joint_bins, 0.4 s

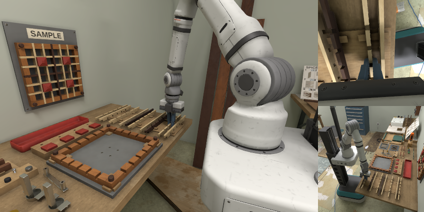R joints 41 37 130 1 13 56, 356 -258 18, 0 0 -100, -99 14 0, 8. Torso joints 530. Base. Camera 163 481 361, 31 -90 -31, -94 -33 1

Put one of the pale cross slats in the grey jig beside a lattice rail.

128 125 128 128 131 128 0 128 128 128 128
